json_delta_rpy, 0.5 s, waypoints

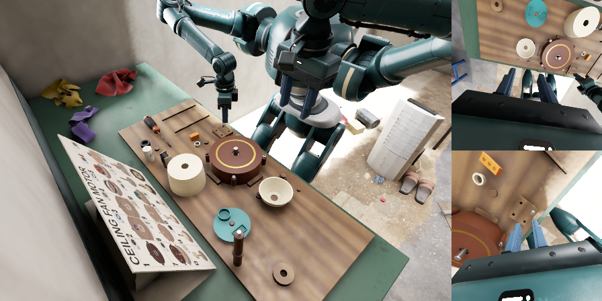R 296 -111 909, 0 1 -100, -67 -74 -1, 22. L 388 224 1175, 0 -2 -100, -2 -100 2, 46. Base. Camera 784 461 1485, -46 -54 -71, -75 66 -1

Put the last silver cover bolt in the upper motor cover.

{"right": {"position": {"x": 1.4, "y": -21.2, "z": -20.0}, "rotation": {"roll": -0.4, "pitch": 0.0, "yaw": 0.0}}, "left": {"position": {"x": -1.2, "y": -0.4, "z": 0.2}}, "base": {"forward": 0.0, "left": -0.1, "turn_left": 0.0}}
